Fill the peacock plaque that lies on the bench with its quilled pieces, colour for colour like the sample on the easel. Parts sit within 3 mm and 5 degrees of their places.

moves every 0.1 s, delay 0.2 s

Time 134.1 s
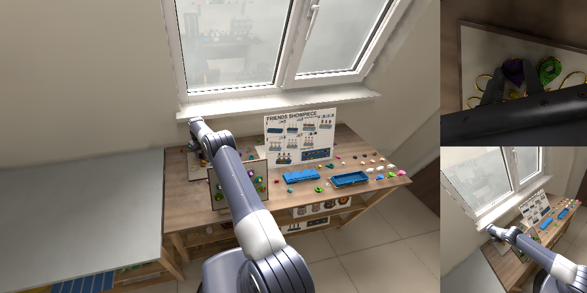C545 R471693425500600500575500566030e500600352

hold
R501499499500500500515
R501499499500500500505
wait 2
R501495500
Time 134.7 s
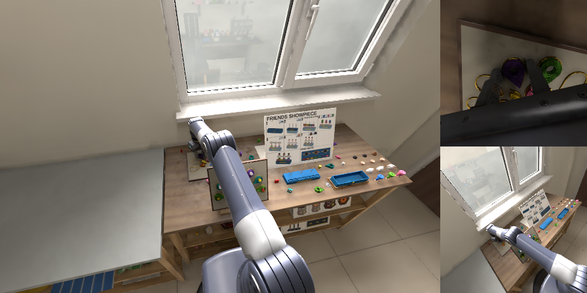C545 R472693425500600500575500566035e500600352

R501489500
R507484499501504500500
R519481499502510499500
R534483500503517498505
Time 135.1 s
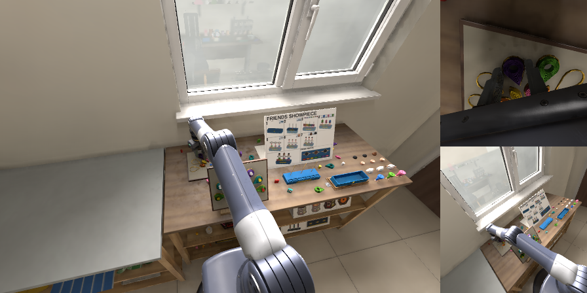C545 R473689425500600501577500564035e501596352

R549489500505525497500
R558495499507530497500
R562497499508532497500
R561498499508532497500
